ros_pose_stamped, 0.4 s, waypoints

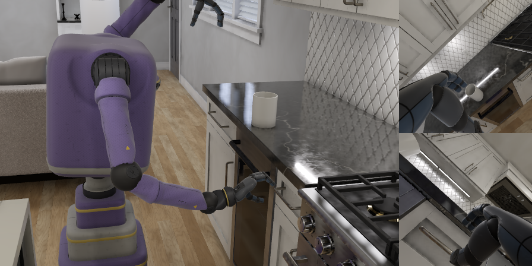R 534 -391 94, 91 0 -42, 42 0 91, 53, tips 17 6 106, 26 75 107, 7 75 107. L 413 -25 599, 0 0 -100, -100 0 0, 83, tips 17 11 104, 26 -92 107, 7 -92 107. Camera -6 -1653 777, 23 91 -34, 97 -23 2
right_pose: {position: {x: 0.5340, y: -0.3908, z: 0.0936}, orientation: {x: 0.597, y: 0.596, z: 0.379, w: 0.379}}
right_gripper: {position: 0.0535}
right_thumb: {thumb_x: 0.0167, thumb_y: 0.0057, thumb_z: 0.1056}
right_index: {index_x: 0.0263, index_y: 0.0747, index_z: 0.1068}
right_middle: {middle_x: 0.0072, middle_y: 0.0747, middle_z: 0.1068}
left_pose: {position: {x: 0.4132, y: -0.0247, z: 0.5989}, orientation: {x: 0.707, y: -0.707, z: -0.002, w: 0.001}}
left_gripper: {position: 0.0826}
left_thumb: {thumb_x: 0.0168, thumb_y: 0.0108, thumb_z: 0.1042}
left_index: {index_x: 0.0263, index_y: -0.0918, index_z: 0.1066}
left_middle: {middle_x: 0.0072, middle_y: -0.0918, middle_z: 0.1066}

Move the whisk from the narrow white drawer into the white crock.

right_pose: {position: {x: 0.5610, y: -0.3855, z: 0.0768}, orientation: {x: 0.595, y: 0.595, z: 0.381, w: 0.382}}
right_gripper: {position: 0.0417}
right_thumb: {thumb_x: 0.0167, thumb_y: 0.0117, thumb_z: 0.1056}
right_index: {index_x: 0.0263, index_y: 0.0677, index_z: 0.1068}
right_middle: {middle_x: 0.0072, middle_y: 0.0677, middle_z: 0.1068}
left_pose: {position: {x: 0.4132, y: -0.0248, z: 0.5989}, orientation: {x: 0.707, y: -0.707, z: -0.001, w: 0.001}}
